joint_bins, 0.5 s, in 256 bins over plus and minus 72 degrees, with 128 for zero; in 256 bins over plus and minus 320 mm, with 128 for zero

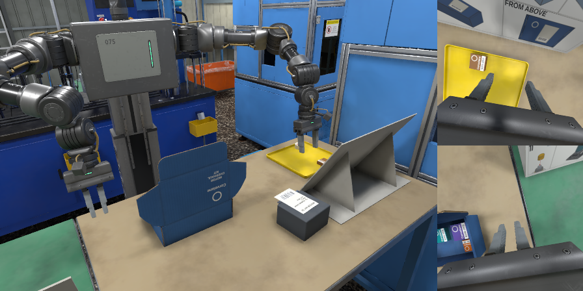R joints 87 33 -103 98 -67 -20 -31, 587 -230 163, 31 2 -95, 7 -100 0, 19. L joints 90 65 -120 82 -51 0 -66, 507 569 110, 17 2 -99, 10 -100 0, 67. Torso joints 833. Base. Camera 1286 -210 633, -81 39 -43, 45 89 -4

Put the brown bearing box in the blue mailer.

128 128 128 128 128 128 128 45 116 122 121 89 143 153 109 155 129 128 128 128
